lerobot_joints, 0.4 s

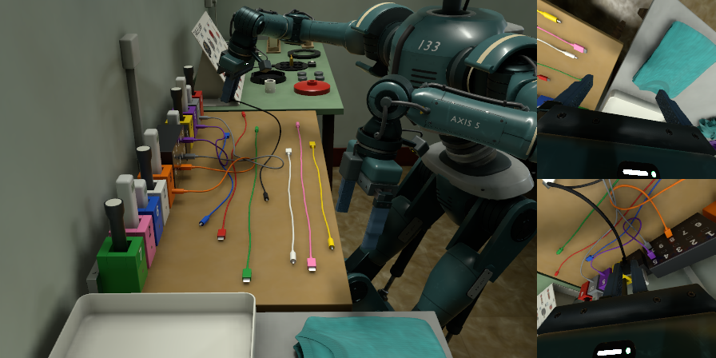R joints 79 71 -66 120 73 -105 91, 423 -365 191, 23 -25 -94, 74 68 0, 16. L joints 86 74 -75 117 87 -90 34, 428 328 180, 21 -3 -98, 14 99 0, 110. Torso joints 316. Base. Camera 835 1015 638, -32 -84 -43, -93 36 -2
{"right_j1.pos": 79.2, "right_j2.pos": 71.2, "right_j3.pos": -66.4, "right_j4.pos": 119.8, "right_j5.pos": 73.2, "right_j6.pos": -104.5, "right_j7.pos": 90.6, "right_grip.pos": 14, "left_j1.pos": 85.6, "left_j2.pos": 73.8, "left_j3.pos": -74.8, "left_j4.pos": 116.7, "left_j5.pos": 86.9, "left_j6.pos": -90.3, "left_j7.pos": 34.1, "left_grip.pos": 100, "t1.pos": 315.8, "forward.pos": 0.0, "left.pos": 0.0, "turn_left.pos": 0.0}

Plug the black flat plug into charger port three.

{"right_j1.pos": 78.5, "right_j2.pos": 58.5, "right_j3.pos": -73.2, "right_j4.pos": 108.4, "right_j5.pos": 66.5, "right_j6.pos": -94.1, "right_j7.pos": 76.9, "right_grip.pos": 0, "left_j1.pos": 85.8, "left_j2.pos": 73.7, "left_j3.pos": -74.7, "left_j4.pos": 116.6, "left_j5.pos": 87.1, "left_j6.pos": -90.5, "left_j7.pos": 34.1, "left_grip.pos": 100, "t1.pos": 314.2, "forward.pos": 0.0, "left.pos": 0.0, "turn_left.pos": 0.0}
